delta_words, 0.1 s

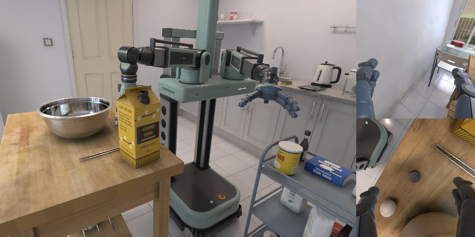R -184 307 798, -2 100 -1, -29 -1 -96, 126, tips 0 -75 145, 12 74 147, -12 74 147. L 278 178 598, -35 23 -91, -93 0 35, 126, tips 0 75 146, 12 -74 146, -12 -74 147. Camera 386, 2 36 93, 100 -5 0

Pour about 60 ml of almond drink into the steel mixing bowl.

R left 3 up 25 near 13 tipnear 6 cw 5 tipright 8t500500500i500501500m500499500 L right 0t500501500i500500500m500500500
